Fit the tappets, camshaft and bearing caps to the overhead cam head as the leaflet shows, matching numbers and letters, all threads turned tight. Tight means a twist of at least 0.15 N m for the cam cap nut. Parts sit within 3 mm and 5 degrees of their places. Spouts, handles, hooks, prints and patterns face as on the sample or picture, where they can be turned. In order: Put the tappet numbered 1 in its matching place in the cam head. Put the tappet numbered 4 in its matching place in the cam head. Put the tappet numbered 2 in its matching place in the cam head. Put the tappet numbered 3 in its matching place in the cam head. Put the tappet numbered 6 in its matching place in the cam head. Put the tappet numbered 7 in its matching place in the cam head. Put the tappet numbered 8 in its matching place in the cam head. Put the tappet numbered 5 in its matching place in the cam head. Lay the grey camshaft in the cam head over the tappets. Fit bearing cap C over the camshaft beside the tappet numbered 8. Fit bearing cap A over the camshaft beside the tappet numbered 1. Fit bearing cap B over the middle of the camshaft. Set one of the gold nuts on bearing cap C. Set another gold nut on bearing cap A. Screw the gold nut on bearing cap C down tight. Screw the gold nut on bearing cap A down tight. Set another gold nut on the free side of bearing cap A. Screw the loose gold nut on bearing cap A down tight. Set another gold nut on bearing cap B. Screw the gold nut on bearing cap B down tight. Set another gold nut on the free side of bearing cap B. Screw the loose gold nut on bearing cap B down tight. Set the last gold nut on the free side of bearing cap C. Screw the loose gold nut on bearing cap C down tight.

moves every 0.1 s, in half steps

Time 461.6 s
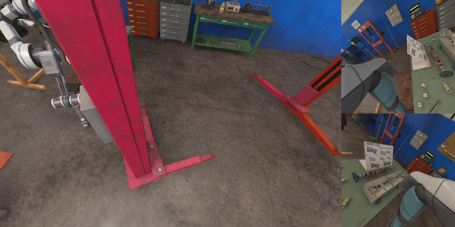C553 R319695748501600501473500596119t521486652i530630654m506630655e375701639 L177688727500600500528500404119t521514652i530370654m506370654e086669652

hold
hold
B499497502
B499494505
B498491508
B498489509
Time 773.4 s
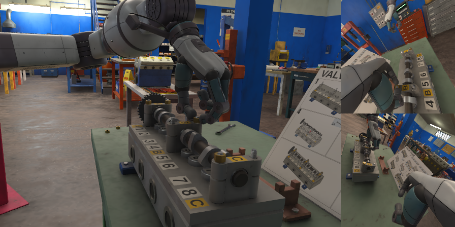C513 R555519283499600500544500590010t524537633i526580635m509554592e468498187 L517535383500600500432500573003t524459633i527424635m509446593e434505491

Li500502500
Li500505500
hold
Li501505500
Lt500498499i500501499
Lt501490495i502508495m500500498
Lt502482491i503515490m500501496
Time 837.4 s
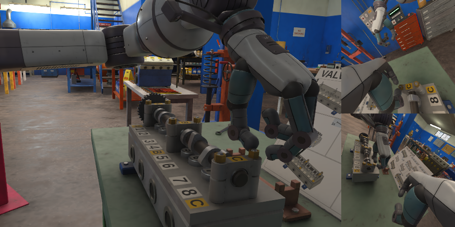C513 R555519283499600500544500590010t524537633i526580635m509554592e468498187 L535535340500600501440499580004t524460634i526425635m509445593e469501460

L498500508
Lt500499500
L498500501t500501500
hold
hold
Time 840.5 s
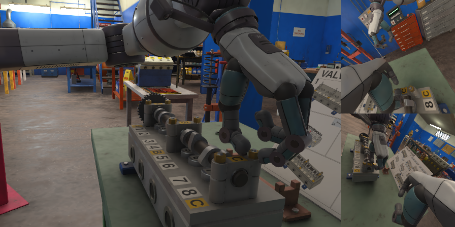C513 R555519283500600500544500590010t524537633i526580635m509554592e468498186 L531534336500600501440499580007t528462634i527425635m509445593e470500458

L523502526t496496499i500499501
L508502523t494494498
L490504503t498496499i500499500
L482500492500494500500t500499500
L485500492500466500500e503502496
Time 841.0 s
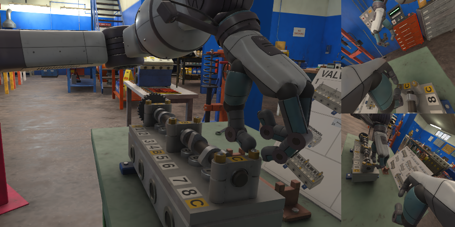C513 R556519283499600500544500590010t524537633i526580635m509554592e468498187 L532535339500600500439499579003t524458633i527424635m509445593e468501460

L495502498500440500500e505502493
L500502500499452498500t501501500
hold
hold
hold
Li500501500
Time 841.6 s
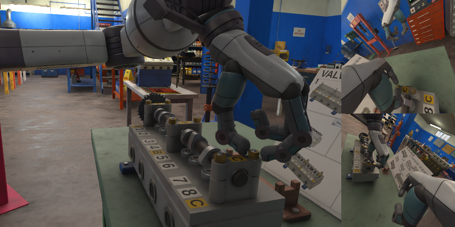C513 R555519283499600500544500590010t524537633i526580635m509554592e468498187 L532535339500600500418500558004t524459633i527424635m509445593e469501459

Li501505500
hold
Li501505500
Lt500496499i500502499
Lt501488495i501509494m500500497
Lt502481490i503516489m500501496
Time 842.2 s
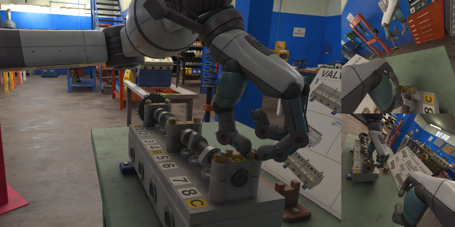C513 R555519283499600500544500590010t524537633i526580635m509554592e468498187 L532535339500600500418500558000t524458633i527428635m509445591e469501459

L500502500t503479489i504519488
Lt503481491i504517490m500500496
Lt502485493i503514492m500500496
Lm500500496
L500502500t502483491i503516490m500500496
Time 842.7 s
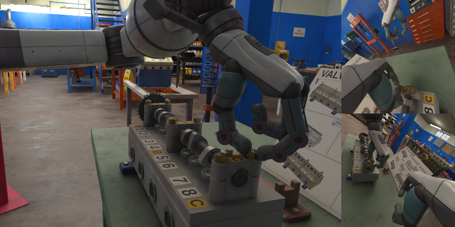C513 R555519283499600500544500590010t524537633i526580635m509554592e468498187 L532535339500600500418500557000t525457633i529428635m509446585e469501459

L499502498501504502500t502481490i503518489m500500496
L499502498501528502500t502479488i500520487m500500496
L502500499500556500500t504479489i497518489m500500496
L506500503500572500500i501519488m500499497
L505502502498576501500t506479488i502519487
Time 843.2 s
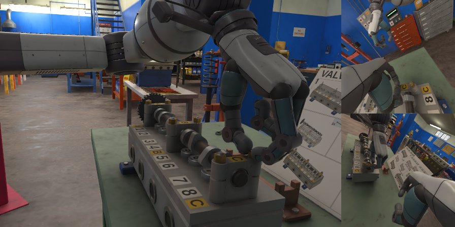C513 R555519283500600500544500590010t524537633i526580635m509554592e468498186 L531535338500600501448499586000t525456633i529429636m509445579e469506459

L504502500498576501500
L504502500500576500500e522530468
L504502500500576500500
L504502498501576502500
L502502499501576502500
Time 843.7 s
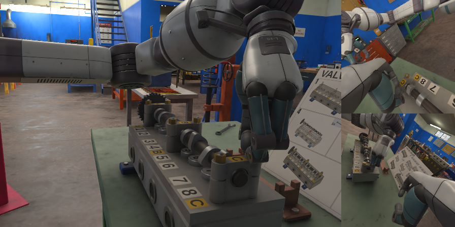C513 R555519283500600500544500590010t524537633i526580635m509554592e468498187 L531535338500600500515500599000t528456633i527429636m509445579e476514449

L502502499500572500500e534502437
L502502499500548500500
L500502500501520502500t497480488m500499500
hold
hold
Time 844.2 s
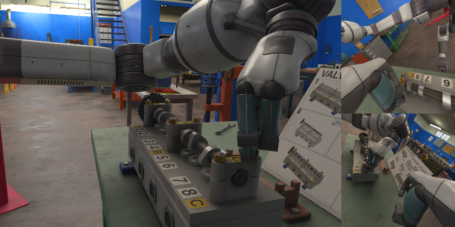C513 R555519283499600500544500590010t524537633i526580635m509554592e468498187 L531535338500600500542500591000t530456633i527428636m509444579e480515441

Lt498484491i504517489
Lt498494497i501507496
Lt500501500i501500500
Li500499500
hold
Lt500502500i500498500
Lt500503500i500497500
Lt500503500
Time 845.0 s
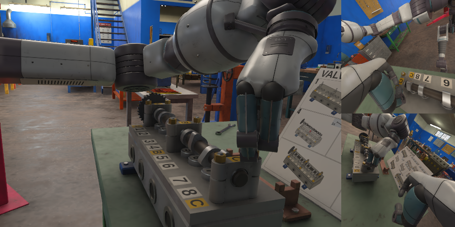C513 R555519283499600500544500590010t524537633i526580635m509554592e468498187 L531535338500600500542500591003t530458633i527426636m509444579e480515441

Lt499501500i499498500m500501502
L502500499t498500500m500501503
L504500498500496500500i500499500m500501503
L504500500500464500500
L502500504502428499500
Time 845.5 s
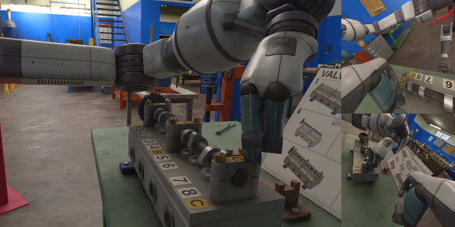C513 R555519283499600500544500590010t524537633i526580635m509554592e468498187 L532535337499600501533499595004t529460633i527424636m509445582e479515443

L498500505499410498500t500499500e456480580
L498500505498408496500
L499500503499410498500m500500501
L500500500499414498500t498500500m500501505
L500498500496434497500t497500500m500501506
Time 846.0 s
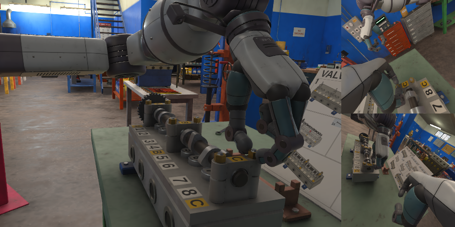C513 R555519283499600500544500590010t524537633i526580635m509554592e468498187 L532535339499600502453498588004t528459633i527424636m509446584e470507458

L498498501496468497500
Li500501500
hold
hold
Lt498497500i500504499m500499505
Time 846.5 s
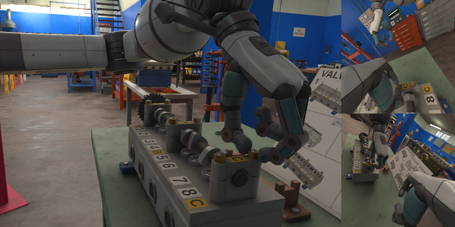C513 R555519283499600500544500590010t524537633i526580635m509554592e468498187 L532535339500600500441500581003t526459633i527425636m509446588e469505460

Lt498500500i500506499
hold
Lt500496498i501503498m499500500
Lt501487494i502510494m500500497
Lt503480490i504516490m500501496
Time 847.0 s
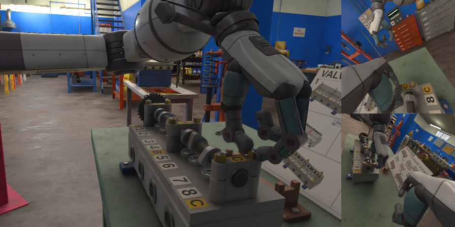C513 R555519283499600500544500590010t524537633i526580635m509554592e468498187 L532535339500600500441500581000t525458633i527428635m508445592e469505460

Lt503479489i504518489m500500496
Lt502479489i502520488m500500496
Lt502479489m500500496
Lm500500496
L503502501500516500500m500500496e503500496
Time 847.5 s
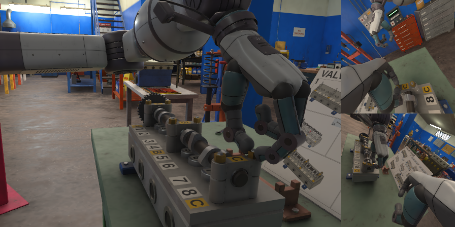C513 R555519283500600500544500590010t524537633i526580635m509554592e468498187 L532535339500600500441500581000t524456633i528428636m509446585e469505460

L504502498500544500500
L504502498501564502500t504479488m500500496
L504502498501570502500
L503502496500572500500
L502502495500572500500m500499498e533518446
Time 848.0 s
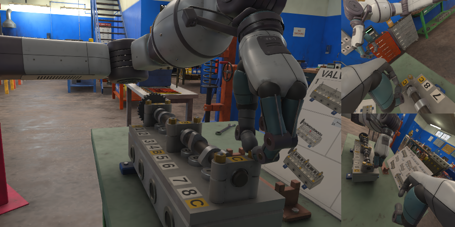C513 R555519283499600500544500590010t524537633i526580635m509554592e468498187 L532535338500600500491500600000t528455633i527428636m509445580e473512453

L499502494501572502500
L499502494501574502500
L499502494500558500500
L498502496500530500500
hold
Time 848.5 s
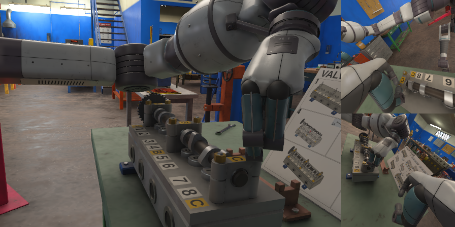C513 R556519283499600500544500590010t524537633i526580635m509554592e468498187 L533535338500600499542501591000t530456633i527428636m509444579e480515440

hold
L497502499503500501500t497480488i504521486
hold
hold
Lt498490495i502511494
Lt501500500i500501500
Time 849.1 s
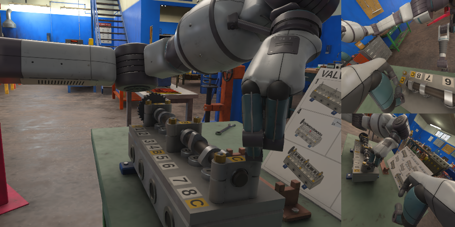C513 R555519283499600500544500590010t524537633i526580635m509554592e468498187 L533535338500600500542500591000t529456633i527428636m509444579e481515440

Lt501501500i500499500
hold
Lt500501500i500499500
Lt500502500i500498500
Lt499506500i499494500m500500501
Lt497509501i499491499m500501506
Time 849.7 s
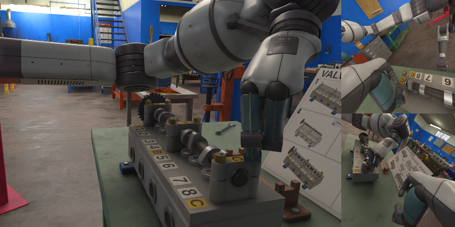C513 R555519283499600500544500590010t524537633i526580635m509554592e468498187 L532535337500600500542500591004t529459633i527424636m509444579e481515440

Lt496507500i499495499m500500507
Lt496502500m500500507
Lm500500507
Li500501500m500501506
Lm500501505
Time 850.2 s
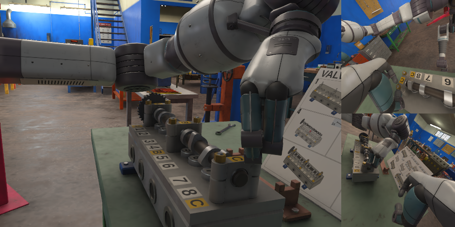C513 R555519283499600500544500590010t524537633i526580635m509554592e468498187 L532535337500600500542500591012t525464633i526419635m509446590e481515440

hold
L500492500e499488503
L500478500
L496460518500494500500
L487446548500486500500
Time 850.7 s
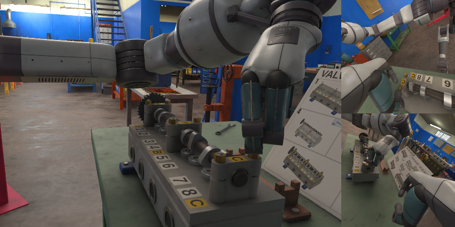C513 R555519283499600500544500590010t524537633i526580635m509554592e468498187 L532531338500600500541500591011t525464633i526420635m509446593e480512441

L480446577500478500500e462476573
L474462595500476500500e448486589
L473476603500476500500e439494594
L474482604498478501500e438500587
L474482604498478501500e431498587
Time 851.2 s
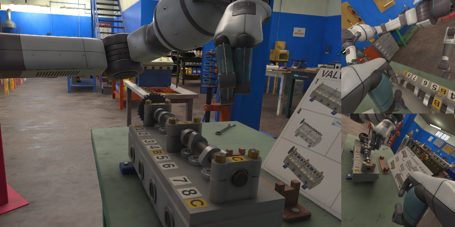C513 R555519283499600500544500590010t524537633i526580635m509554592e468498187 L525521363500600500521500598011t525464633i526420635m509446593e466508463

L473484603501478502500
L471482604501476502500
L473482603501476502500e426496569
L474482604500476500500e422492566
L474482604500478500500e423494559
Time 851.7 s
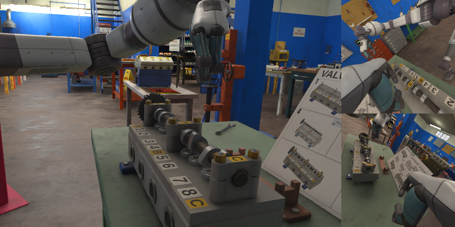C513 R555519283500600500544500590010t524537633i526580635m509554592e468498186 L518516391500600500499500600011t525464633i526420635m509446593e446508483

L474484604501478502500e421496556
L473482603501478502500e421492551
L471484604501476502500e419494548
L473480603500476500500e419494543
L474482604500478500500e420494538
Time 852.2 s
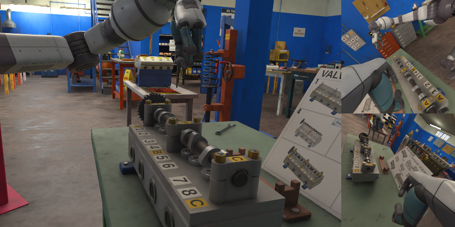C513 R555519283499600500544500590010t524537633i526580635m509554592e468498187 L510511419500600500477500597011t525464633i526420635m509446593e424506497

L472482605501478502500e422492532
L473482603501476502500
L473482603502476499500
L476486592502480499500
L481488571501484502500
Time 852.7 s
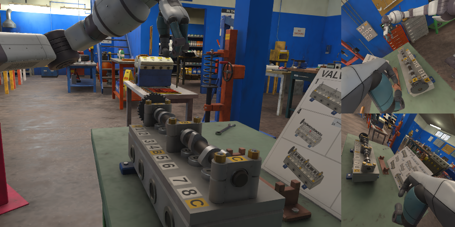C513 R555519283499600500544500590010t524537633i526580635m509554592e468498186 L503507446501600500458500591011t525464633i526420635m509446593e404505504

L489494544501490502500
hold
L501500502
hold
hold
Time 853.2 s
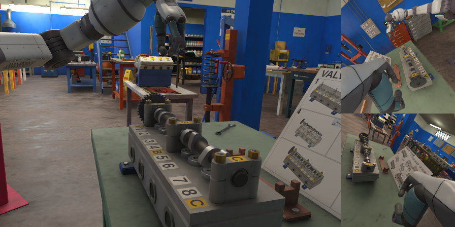C513 R555519283499600500544500590010t524537633i526580635m509554592e468498186 L502506451500600500454500589011t525464633i526420635m509446593e401505505

L494514485500504500500
L487530466500508500500t500497499i501504499m500500499e490504503
L479546448500512500500t499499500i500502500m500499500
L472556435500516500500t500498499i500502499
L472570434500518500500t500494498i501506498m500500497
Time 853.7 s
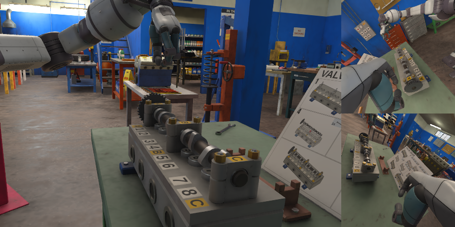C513 R555519283499600500544500590010t524537633i526580635m509554592e468498187 L498515441500600501461499592008t524463633i526422635m509446592e399508506

L476572442498516501500t500502500i500499500m500500501
L486556465498512501500t500501501
L495532487
L499514498
hold
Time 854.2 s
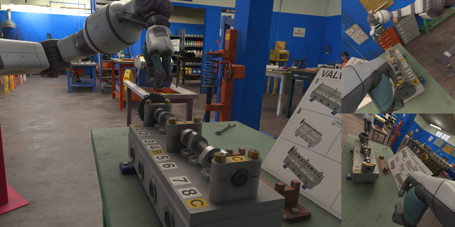C513 R555519283499600500544500590010t524537633i526580635m509554592e468498187 L494527433500600500469500595008t524462633i526421635m509446593e398513506

hold
hold
hold
L500512500e492496502
L500524500
L501526502
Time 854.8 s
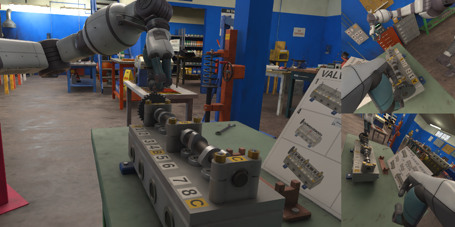C513 R555519283499600500544500590010t524537633i526580635m509554592e468498187 L494529433500600500469500595008t524462633i526421635m509446593e397513506

L501524502
L500518500
L500512500
hold
hold
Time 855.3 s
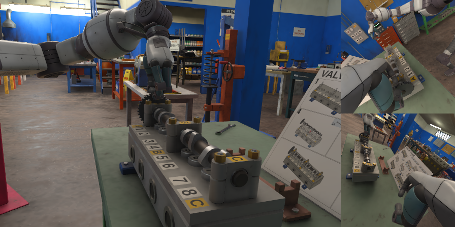C513 R555519283499600500544500590010t524537633i526580635m509554592e468498187 L494534433500600500469500595008t524462633i526421635m509446593e396514506

hold
Lt500496500i500503500
Lt500495500i500504500
Lt500495500i501504500
Lt500497500i501505500
Lt500498500
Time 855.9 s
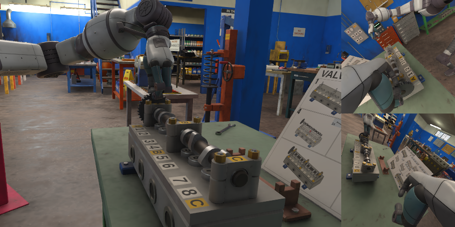C513 R555519283499600500544500590010t524537633i526580635m509554592e468498187 L494534433500600500469500595000t524457633i527427635m509446593e396514506

Lt500498500i500504500
Lt500497500i500504501
Lt500501500i500504501
Lt500500499i500500499
Lt500497498i500502498m500500498
Lt501493497i501504497m500501496
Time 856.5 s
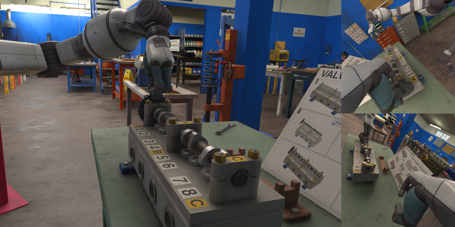C513 R555519283499600500544500590010t524537633i526580635m509554592e468498186 L494534433500600500469500595000t524456633i527430635m509445593e396514506

Lt501493497i501506497
Lt501493497i501506497m500500496
Lm500500496
Lm500500496
Lm500500496
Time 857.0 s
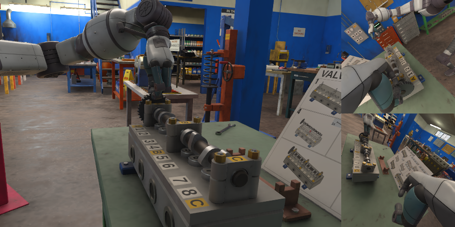C513 R555519283499600500544500590010t524537633i526580635m509554592e468498187 L494534433500600500469500595000t525454633i527431635m509446586e396514506

Lm500500496
hold
L503500501m500500496
hold
L503500501
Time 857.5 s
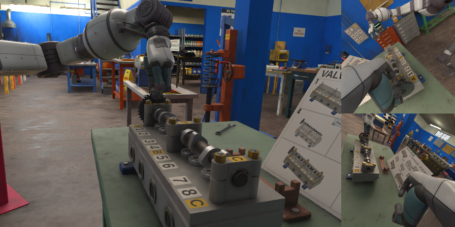C513 R555519283499600500544500590010t524537633i526580635m509554592e468498187 L495534433500600500469500595000t525454633i527431635m509446580e396515506

L503500501i501506497m500498498
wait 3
Lt500497499i500503499
Lt499500500i500501500
Lt500501500i500499500
hold
Lt501501500i500499500
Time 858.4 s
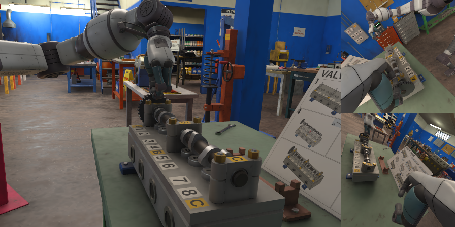C513 R555519283499600500544500590010t524537633i526580635m509554592e468498187 L495534434500600500469500595000t524456633i527429635m509444578e397515506

Lt500501500i500498500
Lt500505500i499494500m500501501
Lt500509500i499491500m500501506
Lt500507500i499493500m500502509
Lt500503500m500502509
Lm500500507
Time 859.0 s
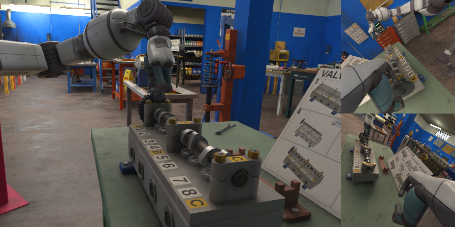C513 R555519283499600500544500590010t524537633i526580635m509554592e468498187 L495534434500600500469500595010t524464633i526420635m509446587e397515506

Lm500499505
hold
Lm500500502
hold
hold
L500494500
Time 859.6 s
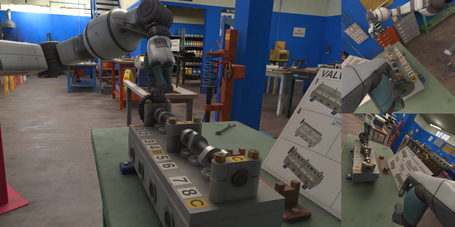C513 R555519283499600500544500590010t524537633i526580635m509554592e468498187 L495534434500600500469500595010t524464633i526420635m509446592e397515506

L500482500
L503462505500498500500
L506442515500492500500
L511430530500488500500
L516430543500486500500e504470500
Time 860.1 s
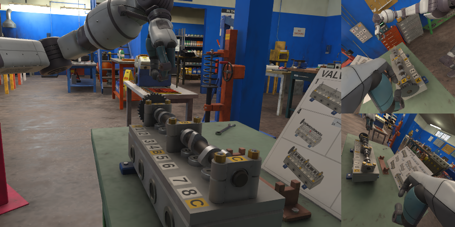C513 R555519283499600500544500590010t524537633i526580635m509554592e468498187 L497520438500600500464500593010t524463633i526420635m509446592e398511506

L518436551500486500500
L521438557500488500500
L520448551500488500500
L516460539502490499500
L509474525502494499500
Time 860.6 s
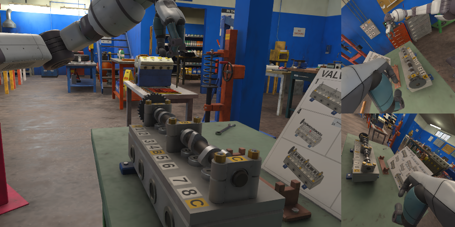C513 R555519283499600500544500590010t524537633i526580635m509554592e468498187 L501506451500600500454500589010t524463633i526420635m509446592e400506505

L504490512
hold
L500500500
hold
hold
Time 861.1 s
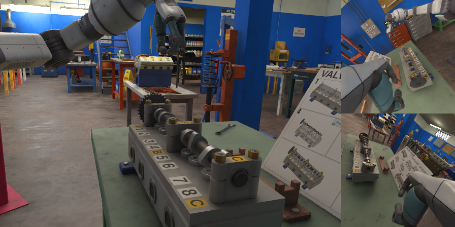C513 R555519283499600500544500590010t524537633i526580635m509554592e468498187 L502506451500600500454500589010t524463633i526420635m509446592e401505505

hold
hold
hold
